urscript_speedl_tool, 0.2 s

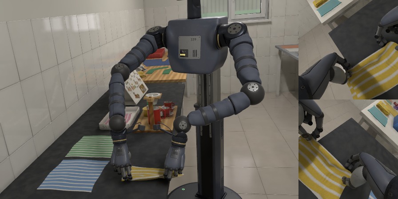R -143 668 1068, 10 96 26, -3 27 -96, 33, tips 15 23 124, 24 71 125, 7 70 125, -10 40 66, -21 39 60. L 28 667 1029, -10 94 32, 31 -27 91, 0, tips 17 -43 122, 22 -57 125, 8 -54 124, -10 -43 56, -22 -42 51. Base. Camera 706, -3 31 95, 100 8 0

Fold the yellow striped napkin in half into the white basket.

speedl(in_tool([-0.008, 0.020, 0.048, 0.08, 0.01, -0.03]), a=5) # right
rq_move(188) # right
set_thumb([0.000, 0.014, 0.000]) # right
set_index([0.000, -0.015, 0.000]) # right
set_middle([0.000, -0.013, 0.000]) # right
set_ring([0.000, 0.000, 0.000]) # right
set_little([0.000, 0.000, 0.000]) # right
speedl(in_tool([0.000, 0.000, 0.000, 0.00, 0.00, 0.00]), a=5) # left
rq_move(255) # left
set_thumb([0.000, 0.000, 0.000]) # left
set_index([0.000, 0.000, 0.000]) # left
set_middle([0.000, 0.000, 0.000]) # left
set_ring([0.000, 0.000, 0.000]) # left
set_little([0.000, 0.000, 0.000]) # left
set_base([0.000, 0.000, 0.00])
